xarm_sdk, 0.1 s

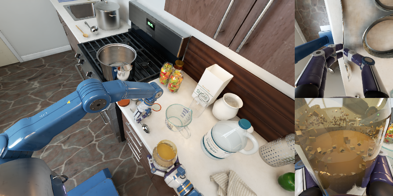R 537 -40 1077, 1 100 -8, 100 -1 0, 58, tips 0 -46 143, 12 30 145, -12 29 145. L 596 200 934, -39 -2 -92, 91 -17 -38, 0, tips 0 6 144, 12 -9 146, -12 -8 146. Camera 355 -134 1681, 40 47 -79, 82 -57 8
right.set_servo_cartesian([537.1, -39.8, 1077.0, 177.7, -85.4, 92.0])
right.set_gripper_position(389)
right.move_thumb(0.0, -45.5, 143.4)
right.move_index(11.5, 29.7, 144.5)
right.move_middle(-11.5, 28.7, 144.7)
left.set_servo_cartesian([596.0, 199.9, 934.0, -157.4, 4.9, 81.4])
left.set_gripper_position(0)
left.move_thumb(0.0, 6.3, 143.9)
left.move_index(11.5, -9.4, 146.2)
left.move_middle(-11.5, -7.6, 146.1)

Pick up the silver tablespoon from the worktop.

right.set_servo_cartesian([536.6, -39.6, 1077.9, 178.0, -85.0, 91.7])
right.set_gripper_position(289)
right.move_thumb(0.0, -13.0, 138.7)
right.move_index(11.5, 3.8, 137.5)
right.move_middle(-11.5, 1.4, 135.5)
left.set_servo_cartesian([596.5, 200.2, 936.6, -157.6, 5.0, 81.4])
left.move_thumb(0.0, -2.6, 140.1)
left.move_index(11.5, -0.1, 142.7)
left.move_middle(-11.5, 1.2, 142.2)
